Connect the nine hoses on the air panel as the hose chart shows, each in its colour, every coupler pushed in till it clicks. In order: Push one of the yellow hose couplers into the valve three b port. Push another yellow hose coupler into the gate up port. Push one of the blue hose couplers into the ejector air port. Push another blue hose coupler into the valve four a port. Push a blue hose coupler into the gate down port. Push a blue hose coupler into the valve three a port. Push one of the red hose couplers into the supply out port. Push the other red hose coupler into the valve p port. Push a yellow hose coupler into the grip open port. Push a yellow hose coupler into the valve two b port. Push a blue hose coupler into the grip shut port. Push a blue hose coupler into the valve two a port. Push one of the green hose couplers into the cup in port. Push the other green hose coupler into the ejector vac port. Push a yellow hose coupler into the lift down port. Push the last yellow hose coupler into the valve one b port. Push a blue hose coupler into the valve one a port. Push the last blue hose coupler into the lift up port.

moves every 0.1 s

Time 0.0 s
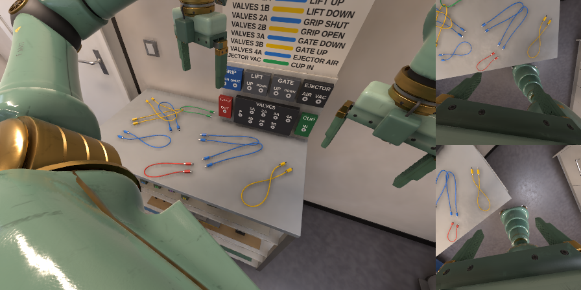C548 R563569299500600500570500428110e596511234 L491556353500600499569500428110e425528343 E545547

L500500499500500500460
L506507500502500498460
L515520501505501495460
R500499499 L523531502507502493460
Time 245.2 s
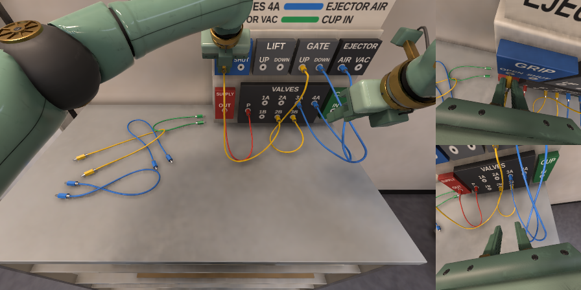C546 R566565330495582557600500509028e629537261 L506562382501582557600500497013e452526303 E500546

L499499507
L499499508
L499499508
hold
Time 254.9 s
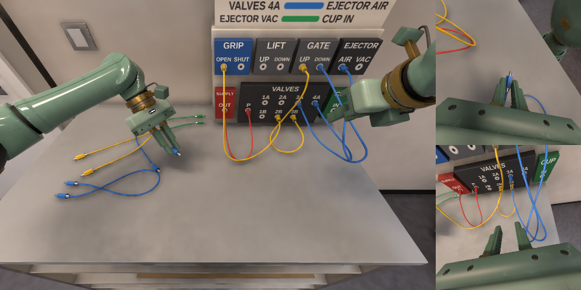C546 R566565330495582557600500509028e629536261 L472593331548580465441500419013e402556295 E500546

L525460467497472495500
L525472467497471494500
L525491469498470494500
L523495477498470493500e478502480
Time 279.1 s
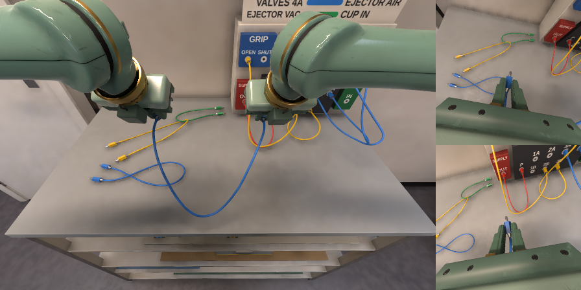C546 R525567335498582558600500503014e598526292 L468564331505582557600500492013e394520288 E500546

R527490483500493500500 L510502500501503499500
R516494490 L506502500501502499500
R505498496 L502501499500501500500
hold
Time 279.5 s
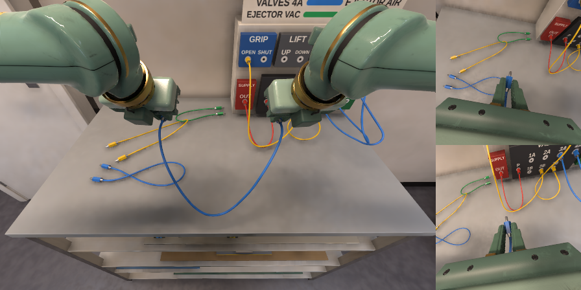C546 R533565330495582557600500509014e607527286 L472565331507582557599500488013e396521289 E500546

L499499500
hold
hold
hold
B503493500
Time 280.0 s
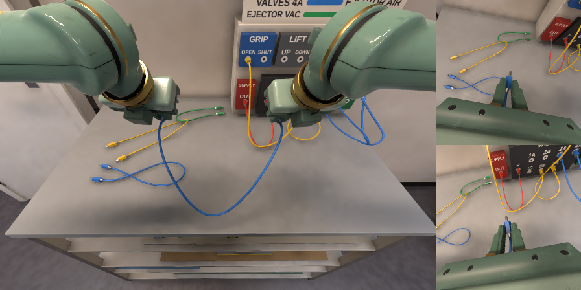C546 R533565330495582557600500509014e607527286 L471564331507582557599500488013e396521289 E500546

B508482500
B513470501
B516461501
B519456501
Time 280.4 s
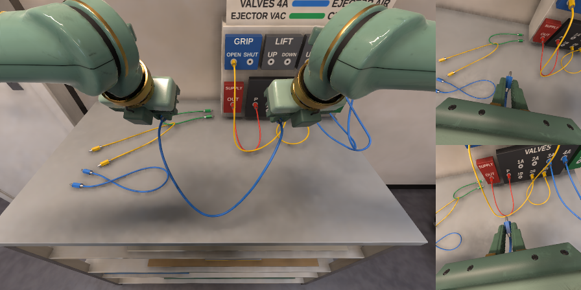C546 R533565330495582557600500509014e605527285 L471565331507582557599500488013e393521288 E500546

B520454501
B519455501
B516461501
B512471500
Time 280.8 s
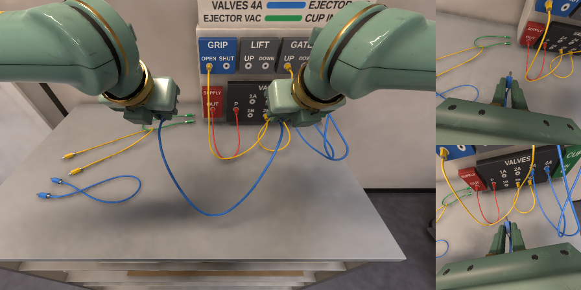C546 R533565330495582557600500509014e605527285 L471565331506582557599500489013e393521288 E500546

B507483500
hold
hold
hold
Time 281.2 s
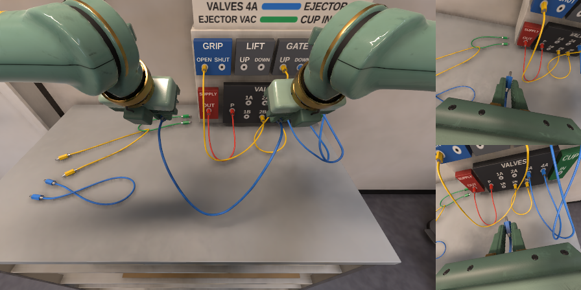C546 R533565330495582557600500509014e607527286 L471564331507582557599500489013e396521289 E500546

hold
hold
hold
hold
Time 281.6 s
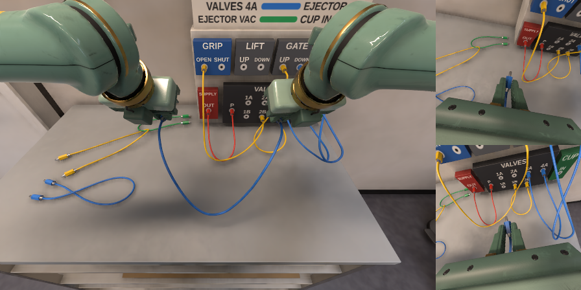C546 R533565330495582557600500509014e607527286 L471564331507582557599500488013e396521289 E500546

hold
hold
hold
R501499502 L501499500
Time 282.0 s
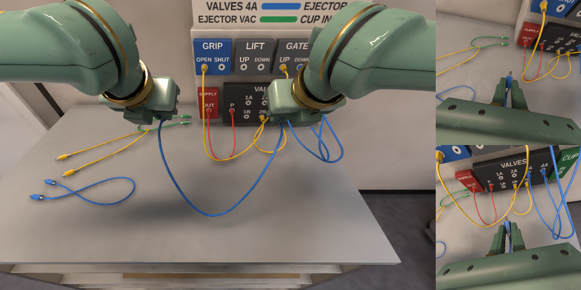C546 R533565331495582557600500509014e607527286 L471564331507582557599500489013e396521289 E500546

R504497514500501500500 L505497507
R508494529500503500500 L510495514
R511493540500504500500 L513494519
R512494544500505500500 L515493521
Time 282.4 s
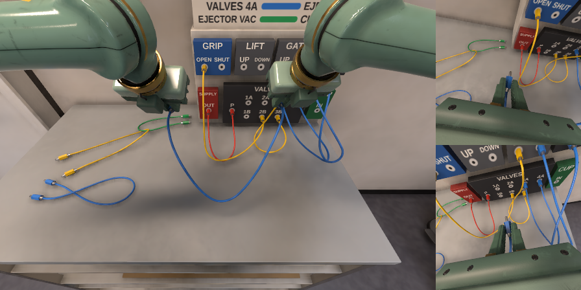C546 R537562344498582557600500504014e606528287 L476563338506582557599500489013e400520292 E500546

R511504543501505500500 L516492522
R510516541501504500500 L516491523501499500500
R507530536 L516491522
R504539530501501500500 L515492520
